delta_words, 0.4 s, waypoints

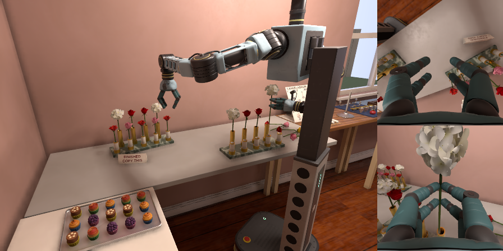R 501 363 1322, -72 1 69, 69 0 72, 1, tips 19 -8 131, 19 9 131, -19 8 131, -19 -9 131. L -107 306 1117, 0 100 0, -99 0 13, 35, tips 18 25 131, 19 -26 131, -19 -25 131, -19 26 131. Base. Camera 1442, -1 35 94, 100 3 0

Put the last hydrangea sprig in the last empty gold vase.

R left 4 down 6 away 6 tipaway 2 tipright 1 close 1t500507497i500491496m500493497r500508497 L right 0 tipaway 0 open 1t500501500i500499500m500500500r500500500 B500500500
